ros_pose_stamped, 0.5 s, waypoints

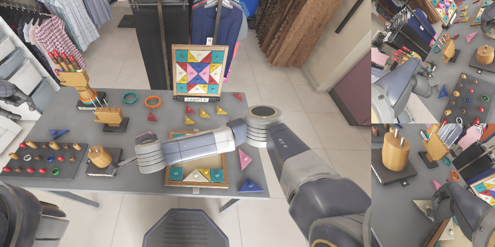R 357 160 41, 0 0 -100, 89 46 0, 14, tips 15 26 124, 15 68 125, 6 43 74, -10 40 66, -22 39 60. L 411 528 221, 0 0 -100, -82 58 0, 14, tips 15 -27 124, 15 -68 125, 7 -44 74, -10 -40 66, -21 -39 59. Base. Head 2 55. Camera 105 5 618, 57 2 -82, 3 -100 0
right_pose: {position: {x: 0.3574, y: 0.1601, z: 0.0412}, orientation: {x: 0.518, y: 0.855, z: -0.002, w: 0.001}}
right_gripper: {position: 0.0143}
right_thumb: {thumb_x: 0.0147, thumb_y: 0.0265, thumb_z: 0.1241}
right_index: {index_x: 0.0150, index_y: 0.0683, index_z: 0.1249}
right_middle: {middle_x: 0.0062, middle_y: 0.0433, middle_z: 0.0740}
right_ring: {ring_x: -0.0100, ring_y: 0.0405, ring_z: 0.0659}
right_little: {little_x: -0.0216, little_y: 0.0389, little_z: 0.0596}
left_pose: {position: {x: 0.4110, y: 0.5280, z: 0.2205}, orientation: {x: 0.460, y: -0.888, z: 0.001, w: 0.003}}
left_gripper: {position: 0.0144}
left_thumb: {thumb_x: 0.0149, thumb_y: -0.0265, thumb_z: 0.1243}
left_index: {index_x: 0.0151, index_y: -0.0679, index_z: 0.1251}
left_middle: {middle_x: 0.0067, middle_y: -0.0439, middle_z: 0.0741}
left_ring: {ring_x: -0.0098, ring_y: -0.0401, ring_z: 0.0657}
left_little: {little_x: -0.0209, little_y: -0.0392, little_z: 0.0593}
base: {forward: 0.0000, left: 0.0000, turn_left: 0.000}
head: {pan: 0.033, tilt: 0.957}

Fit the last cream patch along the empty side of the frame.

right_pose: {position: {x: 0.3572, y: 0.1597, z: 0.0250}, orientation: {x: 0.518, y: 0.855, z: -0.001, w: 0.001}}
right_gripper: {position: 0.0091}
right_thumb: {thumb_x: 0.0148, thumb_y: 0.0315, thumb_z: 0.1241}
right_index: {index_x: 0.0150, index_y: 0.0647, index_z: 0.1249}
right_middle: {middle_x: 0.0066, middle_y: 0.0436, middle_z: 0.0743}
right_little: {little_x: -0.0215, little_y: 0.0389, little_z: 0.0596}
left_pose: {position: {x: 0.4110, y: 0.5278, z: 0.2206}, orientation: {x: 0.460, y: -0.888, z: 0.001, w: 0.003}}
left_thumb: {thumb_x: 0.0147, thumb_y: -0.0263, thumb_z: 0.1243}
left_index: {index_x: 0.0149, index_y: -0.0676, index_z: 0.1251}
left_middle: {middle_x: 0.0066, middle_y: -0.0441, middle_z: 0.0737}
left_ring: {ring_x: -0.0098, ring_y: -0.0400, ring_z: 0.0657}
left_little: {little_x: -0.0206, little_y: -0.0392, little_z: 0.0594}
base: {forward: 0.0000, left: 0.0001, turn_left: 0.000}
